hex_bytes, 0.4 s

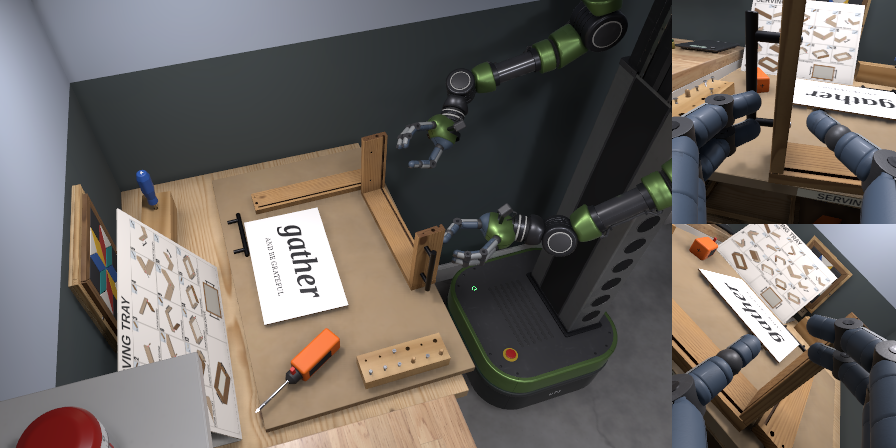R 153 938 997, -77 1 -64, -44 -74 51, 34, tips 0 -26 145, 12 25 146, -12 25 147. L 229 978 742, -91 0 -41, -41 0 91, 33, tips 0 26 145, 12 -25 146, -12 -25 147. Base. Camera 1951, -2 77 64, 100 3 0

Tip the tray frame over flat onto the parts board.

7497CF7FE654722B09BAD800800800800800800800800800800800800800800800BC7800800800800800800800800800800800800
